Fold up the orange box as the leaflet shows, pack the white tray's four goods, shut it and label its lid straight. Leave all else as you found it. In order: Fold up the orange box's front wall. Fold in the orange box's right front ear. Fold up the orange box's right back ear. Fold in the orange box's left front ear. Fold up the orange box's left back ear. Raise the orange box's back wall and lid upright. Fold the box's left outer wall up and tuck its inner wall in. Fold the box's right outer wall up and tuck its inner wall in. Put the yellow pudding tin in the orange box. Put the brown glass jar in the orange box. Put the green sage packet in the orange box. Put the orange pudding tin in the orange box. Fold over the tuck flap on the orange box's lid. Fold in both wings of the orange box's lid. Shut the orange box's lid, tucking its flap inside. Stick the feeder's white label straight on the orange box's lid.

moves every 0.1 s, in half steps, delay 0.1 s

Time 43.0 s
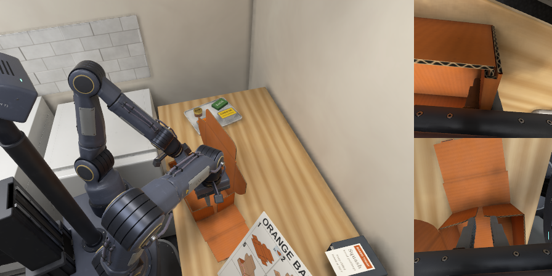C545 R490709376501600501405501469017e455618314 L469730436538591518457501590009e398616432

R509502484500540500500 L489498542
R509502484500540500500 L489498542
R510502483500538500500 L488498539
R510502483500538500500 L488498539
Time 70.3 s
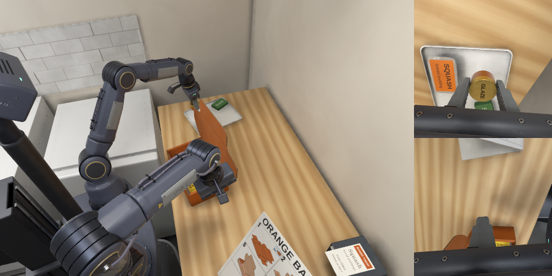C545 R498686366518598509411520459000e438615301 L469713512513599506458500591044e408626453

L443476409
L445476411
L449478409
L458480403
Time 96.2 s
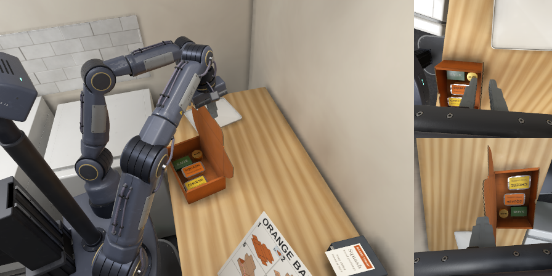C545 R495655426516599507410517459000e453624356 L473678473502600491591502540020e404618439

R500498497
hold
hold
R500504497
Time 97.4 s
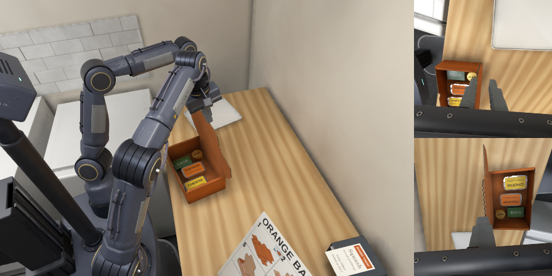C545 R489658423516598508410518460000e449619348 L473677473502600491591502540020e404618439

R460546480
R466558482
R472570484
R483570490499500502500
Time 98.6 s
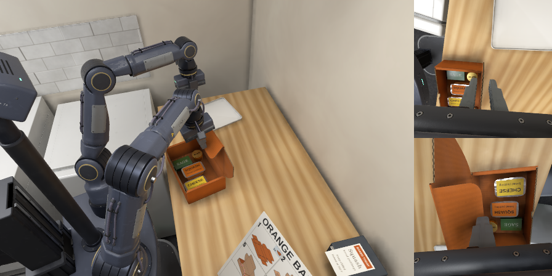C545 R484687421515599508410517460000e449618343 L473678473502600491591502540020e404619439

R475460486
R468436483
R479428482
R508426463499500504500
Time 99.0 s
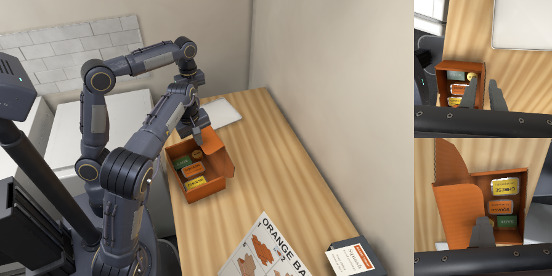C545 R480678419516599507410517460000e447617340 L473677473502600491591502540020e404619439

R537432440496500509520
R560448427496500515500
R571466429500500517500
R582492434503498520500
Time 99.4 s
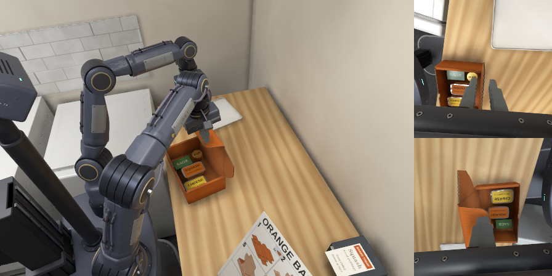C545 R490665406507600506409509460000e449616334 L473678473502600491591502540020e404619439

R582518444504500518500
R569556462503504512500
R544578481501506506500
R522556491
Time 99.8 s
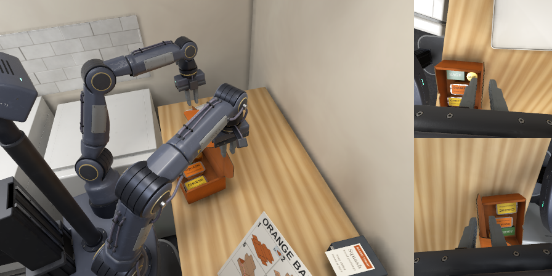C545 R506673397496600508408499461020e457619331 L473678473502600491591502540020e404618439

R505518496500502500500
hold
hold
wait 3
R497500500
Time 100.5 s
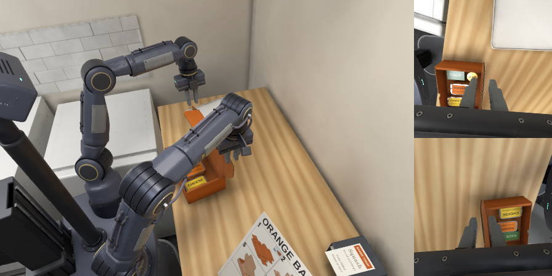C545 R507677396496600508407499462020e459620332 L473677473502600491591502540020e404618439

hold
hold
hold
R500538500500496500500e501502508 L498538499500498500500
R501572498499498502480 L497572498500492500480
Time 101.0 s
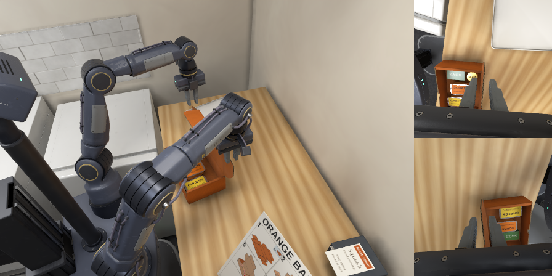C545 R507678396496600508408499462020e459620332 L473678473502600491591502541020e404619439

R494556498499512502500 L491556496500480500500
R484518495500530500500 L484516491501468498500
R478498493500538497500 L482496487501462498500
R480496493498540499500 L482496487500462500500
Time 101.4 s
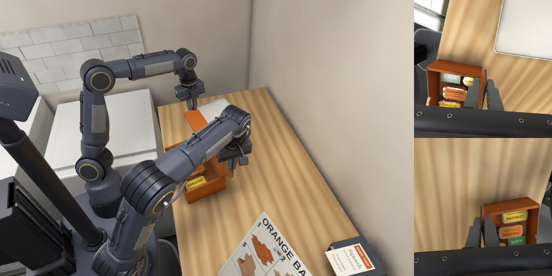C545 R506688396496600508403498474002e457619331 L471688472504600492583501556003e401617439

R481498496500538500500 L485498486500462500500
R481498498500538500500 L486498485500462500500
R478496499498540499500 L486496485500462500500
R480498500498540499500 L488496483500460500500
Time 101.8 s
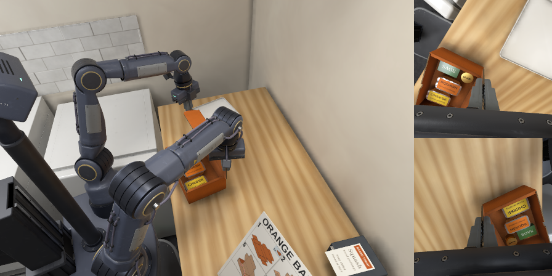C545 R502688395498600508400499499002e454618330 L469688470506600494566501575002e397616437

R480498500500538500500 L489498482500460500500
R480498503499538502500 L489498482499462502500
R479498504499540502500 L489498482499462502500
R481498506498540499500 L492498481500460500500
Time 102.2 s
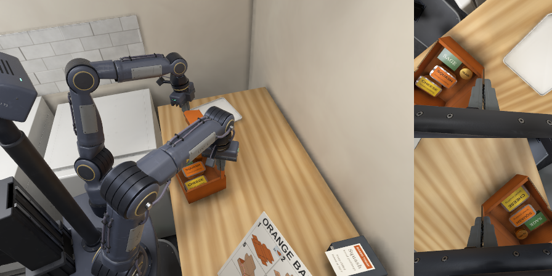C545 R498688396501600508404499528002e451616330 L467688466507600496542501591002e393615436

R481498506498538499500 L493496480500462500500
R482498507500540500500 L494496481500460500500
R483500510500538500500 L497498480500460500500e496496485
R484500511498538499500 L497498480500460500500
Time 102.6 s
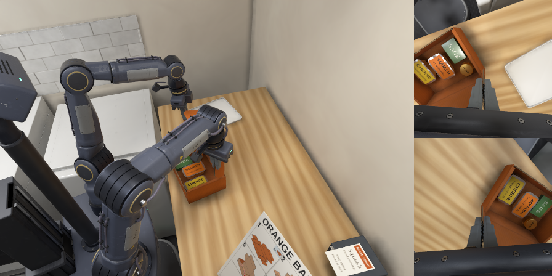C545 R494688398504600506419499558002e447615331 L465688462508600499510501599002e389614433

R484498511498538499500 L498498479500462500500
R486498509500534500500 L499498482500468500500
R497498500500506500500 L499498494500496500500
R507498490500476500500 L498498509500522500500
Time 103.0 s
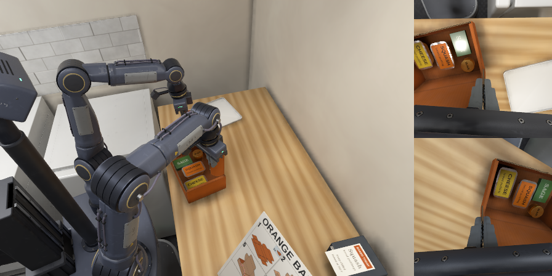C545 R492688400505600505435500576002e446615333 L465688459508600501487500599002e389614432

R512498487500462500500 L498498516500536500500
R514498485500462500514 L500498517498540499514
R512498484500462500500 L497498518498540499500
R512498481500462500500 L496498519500540500500
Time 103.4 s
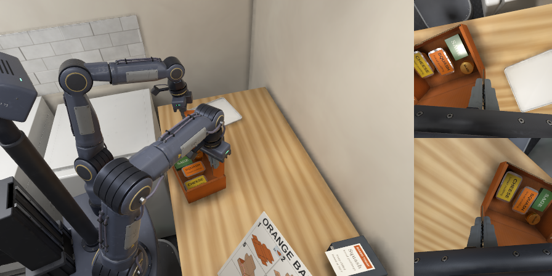C545 R494688398503600506419499559002e448616331 L465688462507600498509501600002e390614434

R512498477500462500500 L490498523500538500500
R512498471501462498540 L486498525498536499540
R510500463501462498540 L482498531500538497540
R513498460500462500540 L479498534500538497540
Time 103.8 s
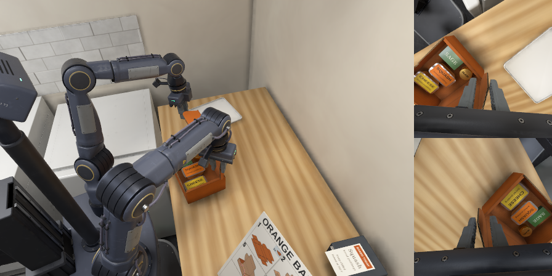C545 R497688394501600508406499533030e450616327 L464688467506600496538502592030e391615436

R518498473502460501534 L493498530498540499534
R521498496503462500500 L511498518498538499500
R524498505504462498500 L520498513498538496500
R524498505506462499500 L520496513498538496500
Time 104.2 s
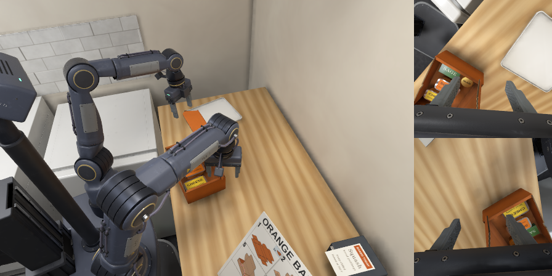C545 R501687389499600509400499504078e452616324 L463687473506600493563502578078e393616438

R524498505504462501500 L520498513498538496500
R525498506503462500500 L522498511498540496500
R524498508504462498500 L522498511498538496500
R522498504504464498500e516508515 L519496512498536496500
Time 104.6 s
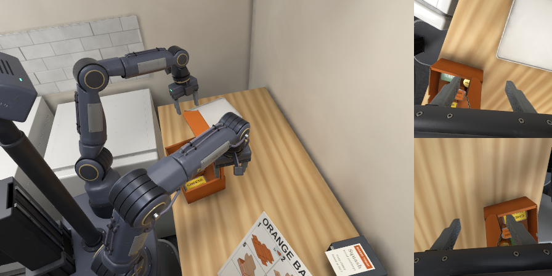C545 R507687391496599512404499472078e457619326 L469687476506599489585501553078e400618441

R513498502503478500500 L510498507500522497500
R502498501 L502500501500508500500
L498498499
hold
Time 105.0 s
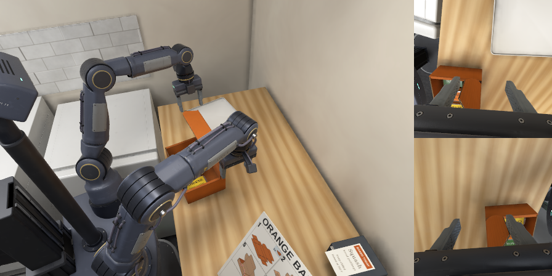C545 R510687391494599513409500459078e459619328 L471687478506599487591500541078e402619442

R500498500 L501498496
R498500509 L510500490501500498500
R494500518 L519500482
R484500518 L511500476
